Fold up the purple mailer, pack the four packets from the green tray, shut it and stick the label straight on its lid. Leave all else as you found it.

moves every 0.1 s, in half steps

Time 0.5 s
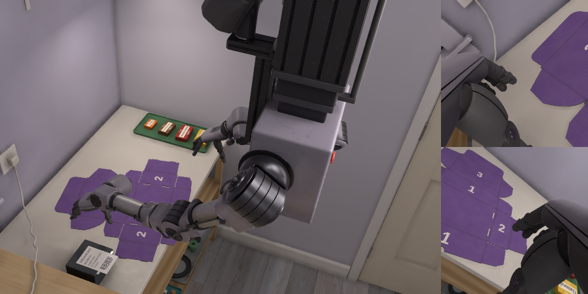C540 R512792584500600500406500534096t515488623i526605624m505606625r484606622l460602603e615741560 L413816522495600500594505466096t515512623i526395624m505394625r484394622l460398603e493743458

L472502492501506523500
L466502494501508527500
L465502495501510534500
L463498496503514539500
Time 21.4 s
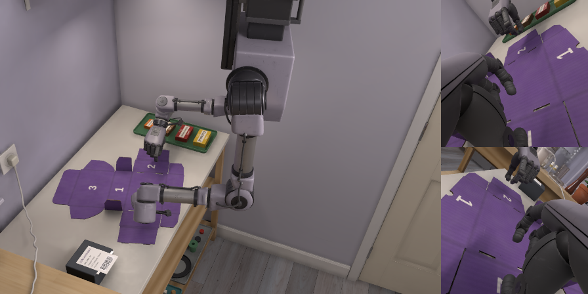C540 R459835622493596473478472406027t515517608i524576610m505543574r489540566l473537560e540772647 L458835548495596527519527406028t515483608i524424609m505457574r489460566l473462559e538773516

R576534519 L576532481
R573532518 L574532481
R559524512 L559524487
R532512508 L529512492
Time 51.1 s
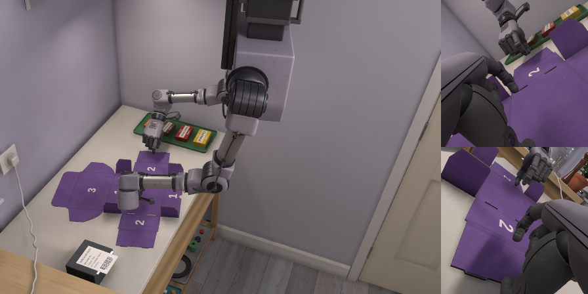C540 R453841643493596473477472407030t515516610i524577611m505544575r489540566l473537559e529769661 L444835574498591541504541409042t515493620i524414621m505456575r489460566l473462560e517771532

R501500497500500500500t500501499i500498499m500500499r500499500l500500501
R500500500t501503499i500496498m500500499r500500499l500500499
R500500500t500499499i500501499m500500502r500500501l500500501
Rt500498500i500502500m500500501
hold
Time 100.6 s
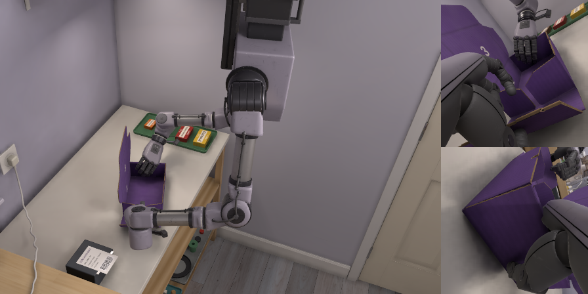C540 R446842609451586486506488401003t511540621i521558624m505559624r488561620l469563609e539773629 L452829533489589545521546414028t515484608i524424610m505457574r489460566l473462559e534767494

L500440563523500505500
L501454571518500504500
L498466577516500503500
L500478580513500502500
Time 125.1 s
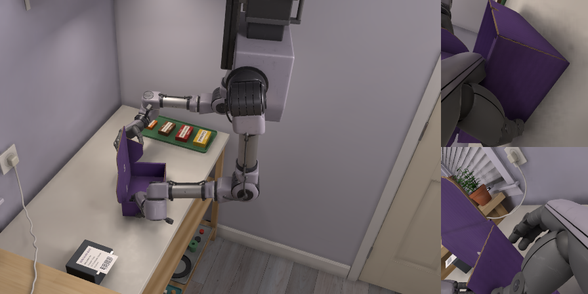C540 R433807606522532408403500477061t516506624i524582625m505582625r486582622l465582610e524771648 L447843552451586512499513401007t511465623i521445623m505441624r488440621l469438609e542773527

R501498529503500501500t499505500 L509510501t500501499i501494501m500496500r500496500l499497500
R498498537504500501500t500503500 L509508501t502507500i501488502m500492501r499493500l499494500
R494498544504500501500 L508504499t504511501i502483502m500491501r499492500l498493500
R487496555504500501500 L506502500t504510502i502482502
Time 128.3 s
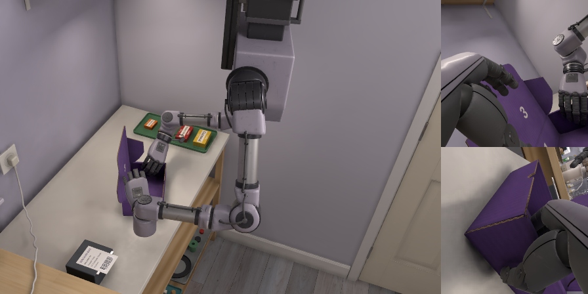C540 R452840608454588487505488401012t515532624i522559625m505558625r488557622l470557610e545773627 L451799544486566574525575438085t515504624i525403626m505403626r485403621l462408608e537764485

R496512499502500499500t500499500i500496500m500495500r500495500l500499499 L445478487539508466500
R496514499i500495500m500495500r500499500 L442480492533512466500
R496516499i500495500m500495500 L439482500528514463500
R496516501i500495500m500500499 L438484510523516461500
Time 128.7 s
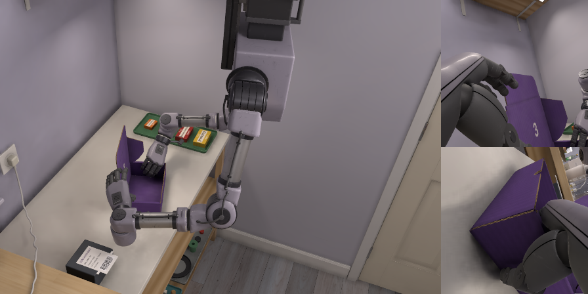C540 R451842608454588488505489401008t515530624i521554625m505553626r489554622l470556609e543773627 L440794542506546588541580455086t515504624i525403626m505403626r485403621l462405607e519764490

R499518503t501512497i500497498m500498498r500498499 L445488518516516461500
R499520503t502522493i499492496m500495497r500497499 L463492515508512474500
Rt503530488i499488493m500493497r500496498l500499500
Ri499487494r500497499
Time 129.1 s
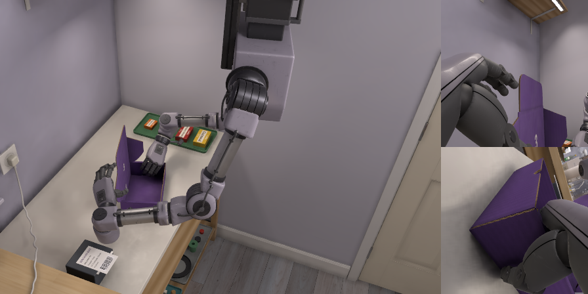C540 R451842608454588487505488401005t515533624i521553625m505552624r489553621l470556609e543773627 L432792545522537590552574457086t515504624i525403626m505403626r485403621l462405607e506763496

Rt503528489
hold
Rl500499500
L501500502
L499498503
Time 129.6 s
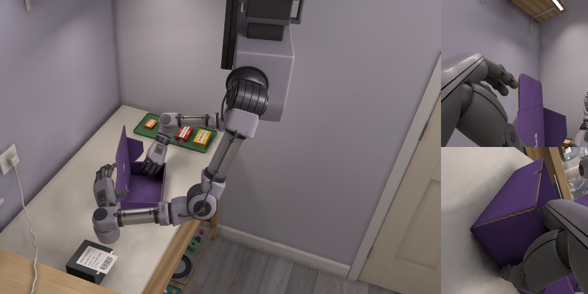C540 R451842608454588487505488401004t515533624i521553624m505552624r489553621l470555609e543773627 L432792545521537590551574457086t515504624i525403626m505403626r485403621l462405607e506763496

R500518500502502499500
hold
hold
hold
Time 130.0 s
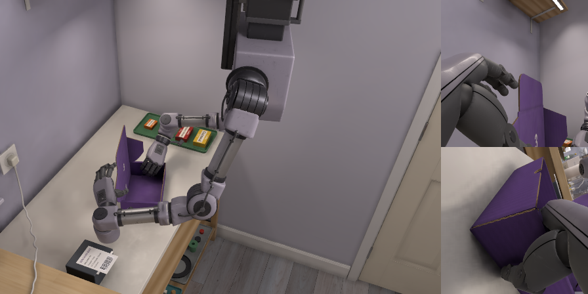C540 R451842608453588488504488401004t515533624i521553624m505552625r489553621l470555609e543773627 L432791545521537590551574457086t515504624i525403626m505403626r485403621l462405607e506763496

L484498503499500496500
L470498512497500492500t500499500
R500520500 L474496534t500496501i500501500
R500522500 L489500554t500499500i500500499
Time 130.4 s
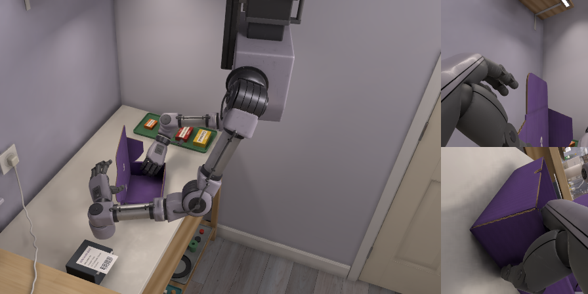C540 R451842608453588488504488401004t515533624i521553624m505552625r489553621l470555609e543773627 L428791550523537590554572456083t515502625i525404626m505403626r485403621l462405607e502763499

R500524500 L498500564t500497500i500501500
R500526500 L498500564t500502500i500499500
R500528500 L498498564501500502500
R501530502 L499498559500498506500t500500499i500502500m500501500r500502500l500502501
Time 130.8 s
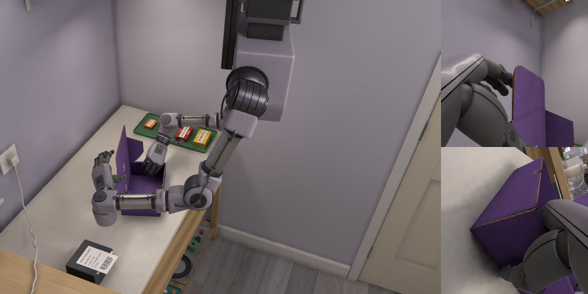C540 R451842608453587487504488401004t515533624i521552624m505552624r489553621l470555609e543773627 L428791562523537590554572457085t515503625i525403626m505403626r485403621l462405607e503766508

L506498538499498517500t500501500i500501500m500499500r500503500
L513498513499500530500t500493501i500504501m500502500
L516498497499500536500t501482501i499509501m500506499
L516496497498500539500t501470500i499515501m500509500
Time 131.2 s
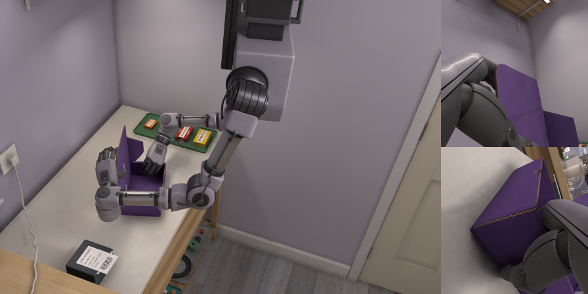C540 R451842608453587487504488401004t515533624i521553624m505552624r489553621l470555609e543773627 L430791567514541590537582457068t516491626i524410626m505407625r485406621l462407608e505767510

L518496498498500539500t501474498i499513500
L518496498500500538500t500487498m500505500
L518498498500502538500t499503500i500502500m500500499
L516498499499502540500t498509501i500499500m500498500
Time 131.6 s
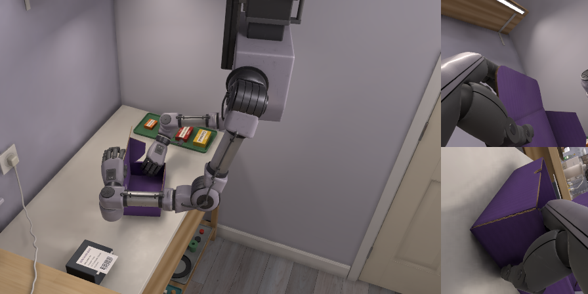C540 R451842608453587487504488401004t515533624i521553624m505552624r489553621l470555609e543773627 L433790567503544590518588457047t518476625i524415627m505413625r485406621l462407608e509768509

L516498497499502540500t497511500m500498500r500502500l500501500
L516502497501502540500t496513499i500497499r500504500l501502501
L513504496500502538500t495514499i500496499r500505500l501503501
L515506493498504539500t494504499m500502500r500502500l501506501
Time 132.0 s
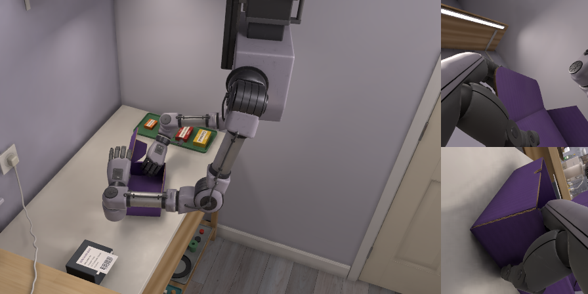C540 R451842608453587487504488401004t515533624i521553624m505552625r489553621l470555609e543773627 L436791567489543590491589456059t521487625i524414626m505411625r485410621l463410609e511769509

L513508494498504537500i500500499m500505500r500504500l502508501
L510510492499504534500i500503500r501506500
L506510494499504530500i500504500m500505500l501504500
L504510492498504526500i500505500m500504500r500505500
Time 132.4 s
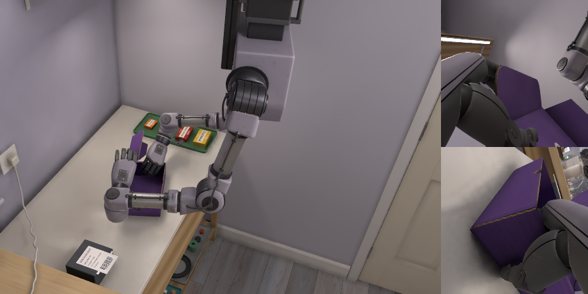C540 R451842608453587487504488401004t515533624i521553624m505552625r489553621l470555609e543773627 L437792566481540590474586456053t521483624i524413626m505416625r486415621l465418609e513769508

L502510493499504523500i500504500r500504500
L501510491499504522500t494503500i499506500m500504500r500505500l500502500
L501512491499502522500t494501500i500504500m500505500r501507500l501505500
L499512492498502520500t494499501i500499500m500505500r500505500
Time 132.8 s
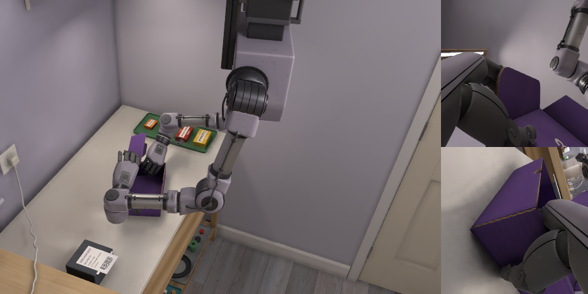C540 R451842608453587487504488401004t515533624i521553624m505552625r489553621l470555609e543773627 L438793566475536590460581456045t521478624i524413626m505422625r486422621l465422609e512769508

L499514490498502520500t494499501m500505500r500505500l501505500
L495512491498502518500t495500501m500506500r501506500l501506500
L493510492497502516500t494499500i500500499m500508500r501508500
L493510492498502511500t494499500i500501500m500505500r500504500l501505500
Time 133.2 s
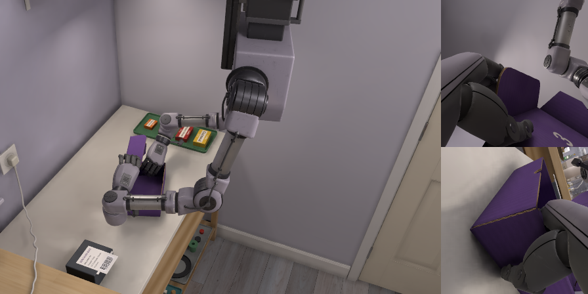C540 R451842608453587487504488401004t515533624i521553624m505552625r489553621l470555609e543773627 L437795565472534590452576456037t520471624i525408625m505429626r487430621l467428609e511768508

L493508492498502507500i500501500m500505500r500505500l501505500
L493508492t496496499i499507501m500503499r500495500l499496500
L491508492t497487495i499514500m500507497
L491508492t498479491i499518500m500510496
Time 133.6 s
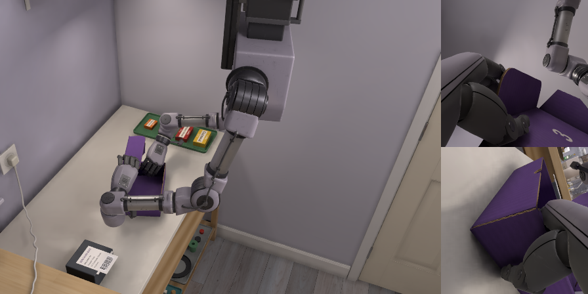C540 R451842608453587487504488401004t515533624i521553624m505552625r489553621l470555609e543773627 L435796564471533590450575457026t519461621i524412625m505428626r487427621l466426609e509768508

L491508492497502499500t499483493
L494508494t500489496i499515499m500511497r500501500l500501500
L496508495i499512499m500511498r500503500l501503500
Li499512498m500512497r500504500l501504500
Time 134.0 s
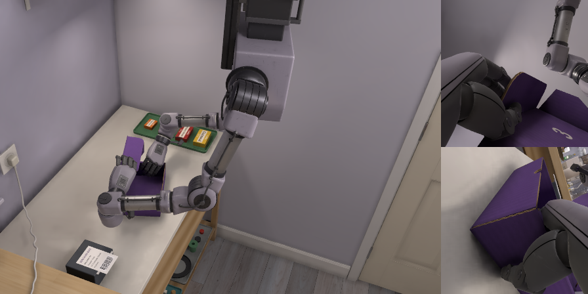C540 R451842608453587487504488401004t515533624i521553624m505552624r489553621l470555609e543773627 L434796564472533590450575457006t518447616i523421625m505431625r487427621l466426609e506767508

Lt499498500m500512497r500504500l501504500
Lt500497500i499509499m500513497r500503500
R501500497500500500500 L502500499500500500500t500496499r500503500l501503500
Lt500495498m500513496r500503500l501503500
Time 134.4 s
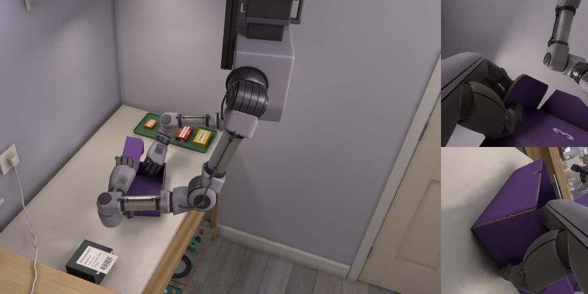C540 R451842608453587487504488401004t515534624i521552624m505553625r489554622l470556609e544773627 L434795564472532590449575458004t518449618i523426625m505434626r487432621l467431609e506767508

L502502499t500493497i499508499m500513496r500503500l501503500
Lt500491496r500503500l501503500
hold
Lt500493497i500506499
Lt500499500i500502500m500509498
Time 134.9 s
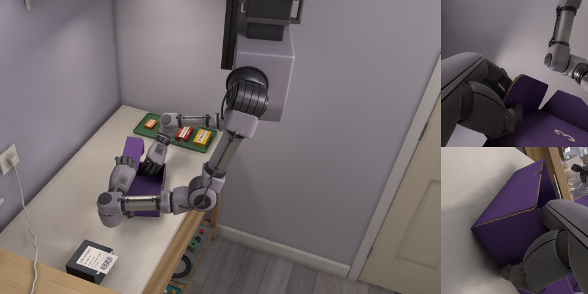C540 R451842608453587487504488401004t515534624i521553624m505553625r489554622l470556609e543773627 L434795564472532591449575458003t518449618i523426625m505435626r488435621l468435609e507767508

R497512499 L499510498495500497500t499505502i500499500m500507498
R497526499502500499500 L501516496494500496500t499507503i500498500m500506498
R497530499 L501518496494500494500t498510504
Lt498516504m500503498l500499500
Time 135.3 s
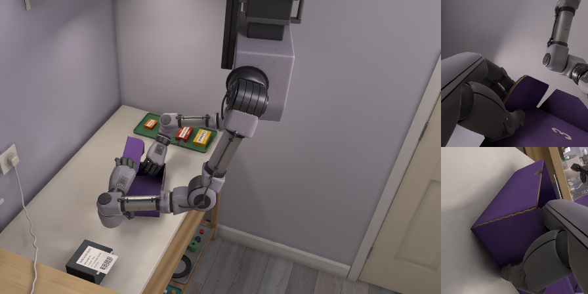C540 R451842608453587487504488401004t515533624i521552624m505552624r489553621l470555609e543772627 L434796563472534590450575457015t516458622i523423625m505431627r488435621l468435609e506767508

R498530501 L500510500t499516503i499513500m500503498r500499500
Li499516500m500505497
Lt498510501i498517499m500506497
Lt498508501i499515498
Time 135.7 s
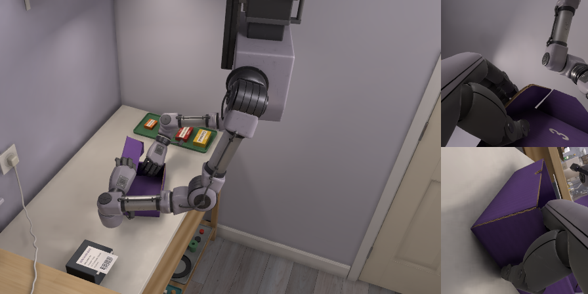C540 R451842608453587487504488401004t515533624i521552624m505552624r489553621l470555609e543773627 L434797564472534590451575456021t516470624i522432627m505434625r488434621l468434609e506767508

R499500498500500500500 L499500498500500500500t498507501m500503499
Lt498506501i499511497
Lm500500501
Lm500498501
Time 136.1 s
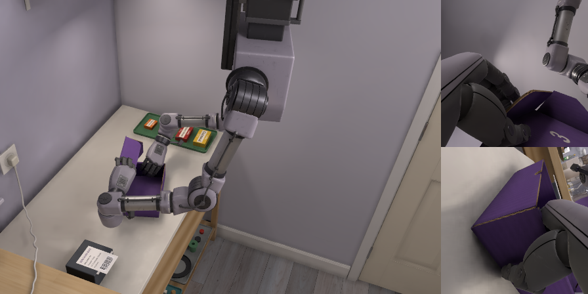C540 R451842608453587487505488401004t515534624i521553624m505553625r489554622l470556609e543773627 L434796564472534590450575457023t515475625i522437625m505436625r488434621l468434609e507767508

Lt499501500
R500504500 Li500506498
R500516500 L501506497t499500500i500505498
R499528503502500499500 L501508497497500499500t500499500i500504498
R499532503504500499500
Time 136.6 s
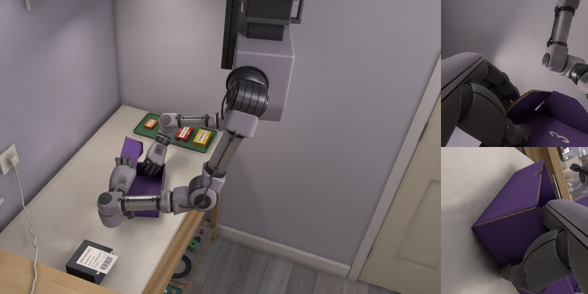C540 R451842608453587487505487401004t515534624i521553624m505553625r489554622l470556609e543773627 L434796564472534590450575456023t514474625i522436625m505435625r488434621l468434609e507767508

Lt500499499i500504498
Lt500499499i500504498
hold
Lt500501500i500502499m500497500r500497500l499497500
L506502498498500501500t500505500i500498499m500494500r499494500l499494500
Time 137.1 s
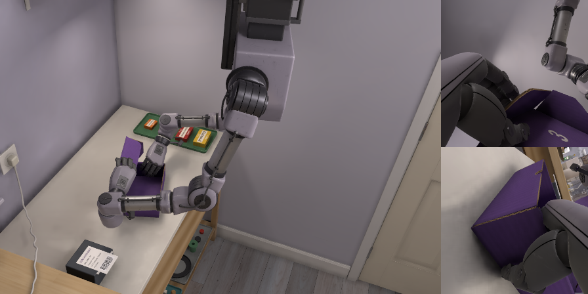C540 R451842608453587487505487401004t515534624i521553624m505553625r489554622l470556609e543773627 L434797564472534590450575456024t515473624i522434625m505433625r487433621l468432609e507767508

L513500500i500498500
L515500499i500498500
L510498499499500496500t500504501i500498501
L506494494501500483500t500505500i501494500m500496500r500496500l499496500
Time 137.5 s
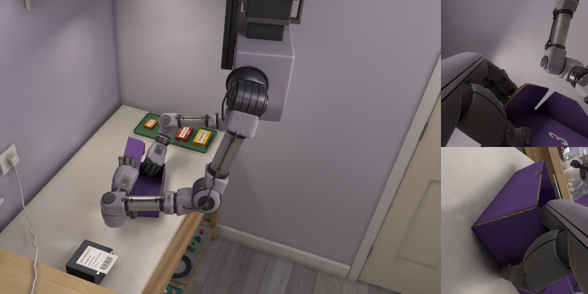C540 R451842608453587487505487401004t515534624i521553624m505553625r489554622l470556609e543773627 L437796563473535590451575456034t515478624i523429625m505429625r487428621l467428609e510768508

L502490487501500470500t500508500i501490500m500493500r499492500l498493500
L497488480501500464500t500510500i501487500m500490500r499490500l498490500
L494488477500500462500t500501500i500496500m500499500r500499500l500499500
L493488473499500460500t500501500i500498500m500499500r500499500l500499500
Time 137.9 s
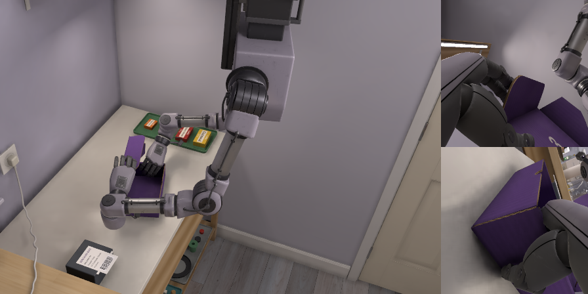C540 R451842608453587487505487401004t515534624i521553624m505553625r489554622l470556609e543773627 L437794559482541590472585456051t515485624i524417625m505422625r486421622l465421610e510767505

L493488466499500460500t500503500i500497500m500497500r500497500l499497500
L494490449501500466500t500508500i501493500m500491500r499492500l499493500
L492492431501498472500t500508500i500495500m500492500r499492500l499493500
L492494420501498477500i500499500
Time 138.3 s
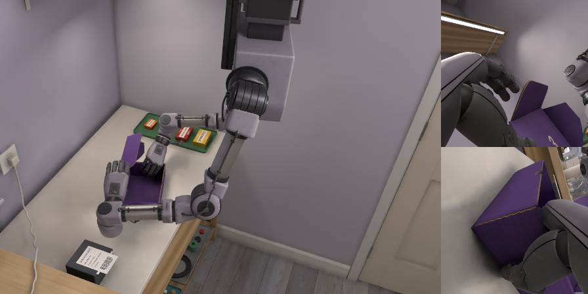C540 R451842608453587487505487401004t515534624i521553624m505553625r489554622l470556609e543773627 L435792548492544590493589456064t515492624i524412625m505414625r486414622l464413610e509765498

L492496418499498473500t500497500i500503500m500502500r500502500l500501500
L482508441499494460500t500498500i500502500m500501500r500505500l501505500
L471522470499486446500t501491500i500504500m500502500
L465532482498480437500t500499500i500502500r500501500l500499500
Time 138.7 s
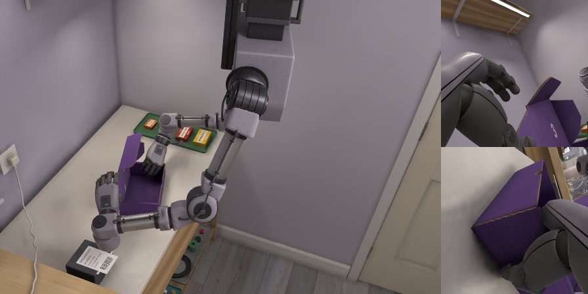C540 R451842608453587487505487401004t515534624i521553624m505553625r489554622l470555609e543773627 L431795538501546589524586455057t515488624i524415625m505415625r486417622l464417610e506762491

L463536479497478435500t500497500i500503500m500501500r500501500l500500499
L461536473497478435500t500502500m500502500
L461536473497478435500t500501500m500502500l500501500
L463536477497480435500
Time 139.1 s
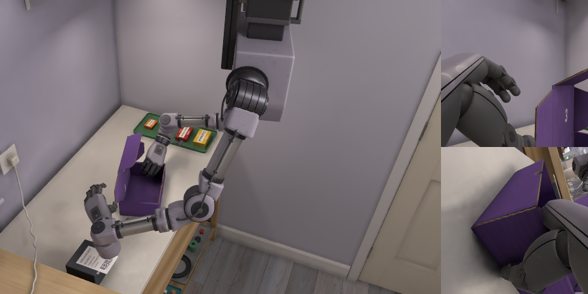C540 R451842608453587487505488401004t515534624i521553624m505553625r489554622l470555609e543773627 L424802532509545589567563461056t515488624i524417625m505417625r486418622l464417609e504761491

L465536482497480434500
L465532491497478434500
L472528497495478434500
L478524510495478436500
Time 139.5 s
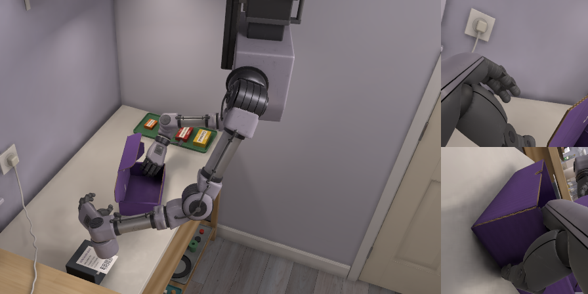C540 R451842608453587487505488401004t515534624i521553624m505553625r489554622l470555609e543773627 L417808531517541590593524472056t515488624i524417625m505417625r486418622l464417610e502761493

L481520519498480437500
L487512519499486458500
L494502508498494482500
L500500500499498496500
